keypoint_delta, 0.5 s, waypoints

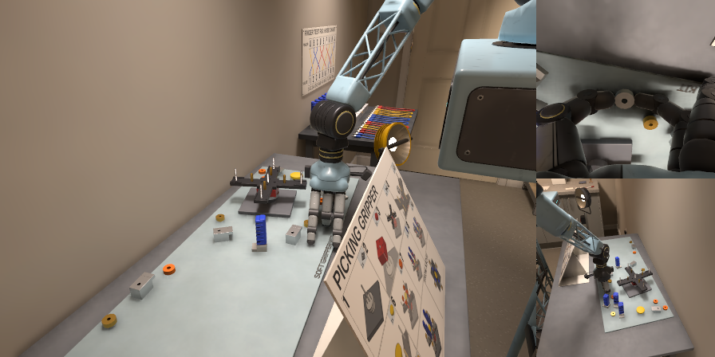R 145 493 775, 0 100 0, -24 0 -97, 26, tips 0 -27 157, 30 119 162, 0 22 159, -30 121 160. Camera 505, -2 43 90, 100 4 0

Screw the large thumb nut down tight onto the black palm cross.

R500454501497499485505500515t500503500i500489508m500496499r500485510
